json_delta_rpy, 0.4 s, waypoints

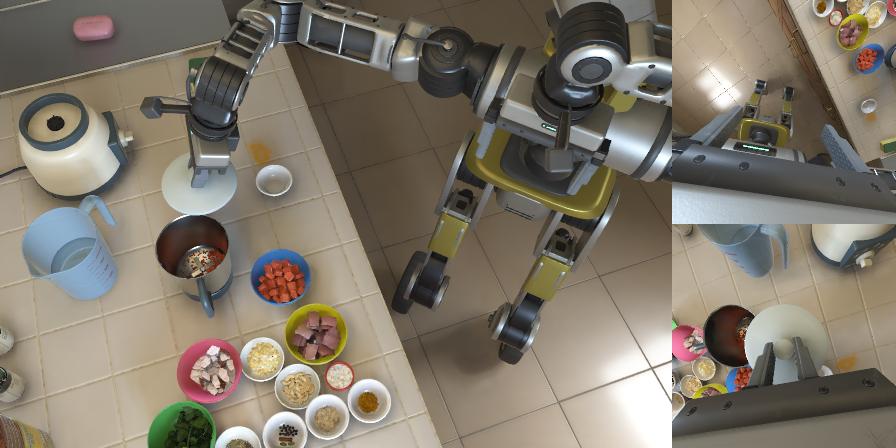R 381 -510 1093, 22 -26 -94, -77 -64 0, 25. L 276 -43 1292, 0 0 -100, 0 -100 0, 110. Camera 768 -75 1941, -42 -20 -88, -44 90 1

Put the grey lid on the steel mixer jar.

{"right": {"position": {"x": 62.7, "y": 72.5, "z": -0.5}, "rotation": {"roll": 0.0, "pitch": 0.1, "yaw": 1.5}, "grip": 0.00}, "left": {"position": {"x": 0.1, "y": 0.1, "z": 0.0}}}
